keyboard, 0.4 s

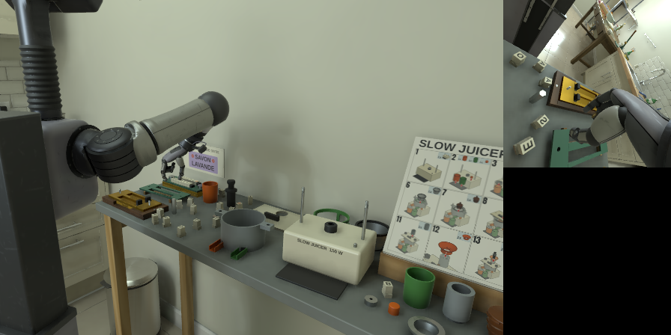R -269 386 1182, -2 100 8, -96 0 -29, 22, tips 13 15 104, 12 63 105, 5 37 62, -8 34 55. Base. Camera 1331, 1 28 96, 100 -2 0

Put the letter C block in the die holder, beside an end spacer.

> d84 f1 w48 i4 e28
